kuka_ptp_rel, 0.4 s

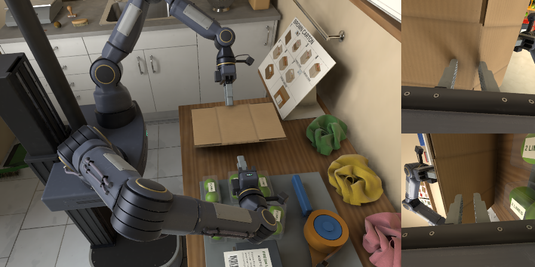R joints 48 56 31 81 31 78 -38, 497 -208 994, 2 99 -14, 1 -14 -99, 18. L joints 6 37 19 92 16 51 -1, 499 23 1048, -2 -69 -73, -1 -73 69, 36. Torso joints 562. Base. Camera 351 -725 1657, 4 71 -71, 99 -10 -5

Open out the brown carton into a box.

R: PTP_REL {A1 -3.54, A2 5.17, A3 3.24, A4 6.03, A5 4.81, A6 -9.06, A7 -3.89}
R: GRIP(69.5)
L: PTP_REL {A1 24.82, A2 10.98, A3 7.08, A4 -2.84, A5 18.91, A6 16.33, A7 -28.63}
L: GRIP(69.6)
SET_base({forward -0.1, left 0.0, turn_left -0.05})
